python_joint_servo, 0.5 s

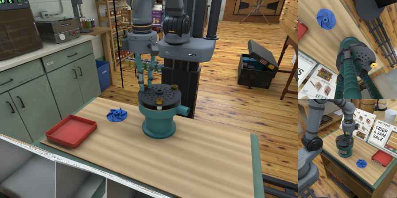R joints -11 19 15 121 -13 51 67, 510 -9 1013, 0 0 -100, -100 -3 0, 27. Torso joints 807. Base. Camera 1078 255 1334, -78 -34 -52, -38 92 -2
arm.servo_j([-0.192, 0.326, 0.269, 2.105, -0.228, 0.889, 1.172])
arm.gripper.move(0.027)
torso.move(0.807)
base.move(0.000, 0.000, 0.000)

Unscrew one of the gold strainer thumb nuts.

arm.servo_j([-0.020, 0.064, 0.252, 2.126, -0.227, 0.888, 0.117])
arm.gripper.move(0.017)
